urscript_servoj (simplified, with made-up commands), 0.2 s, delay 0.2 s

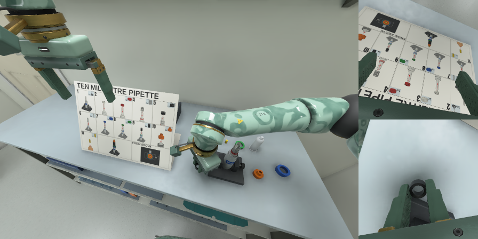R joints 102 21 -101 119 -125 95 -52, 383 -41 61, 1 1 -100, 85 52 1, 22. L joints 157 53 -119 113 164 -116 91, 413 261 320, 0 0 -100, 1 100 0, 110. Torso joints 248. Base. Camera 186 9 485, 71 7 -70, 10 -99 0
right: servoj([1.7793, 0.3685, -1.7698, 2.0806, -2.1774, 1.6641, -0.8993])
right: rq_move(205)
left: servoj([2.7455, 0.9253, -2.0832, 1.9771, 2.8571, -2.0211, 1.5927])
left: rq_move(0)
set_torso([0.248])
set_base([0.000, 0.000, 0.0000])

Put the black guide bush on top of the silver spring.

right: servoj([1.9558, 0.5123, -1.6647, 2.1333, -1.9992, 1.7826, -1.1576])
right: rq_move(254)
left: servoj([2.7431, 0.9252, -2.0832, 1.9778, 2.8546, -2.0192, 1.5923])
